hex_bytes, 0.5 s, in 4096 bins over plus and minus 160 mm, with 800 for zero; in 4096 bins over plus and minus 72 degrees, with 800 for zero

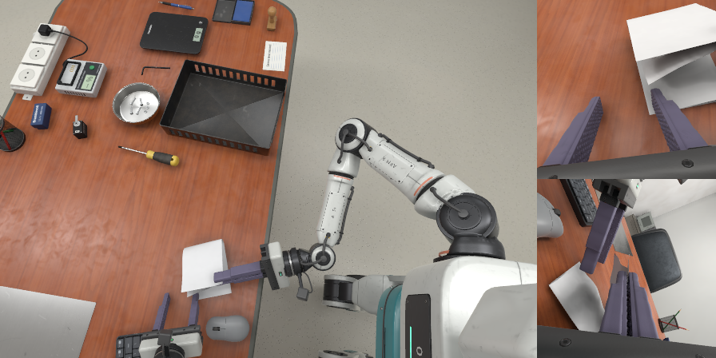R -115 853 58, -97 12 -19, -20 -85 48, 2. L -223 925 14, -9 70 71, 99 0 12, 64. Camera 1683, 1 94 35, 100 -1 0

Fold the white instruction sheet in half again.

81075381B8127DD751FEF8008008008008008007F3
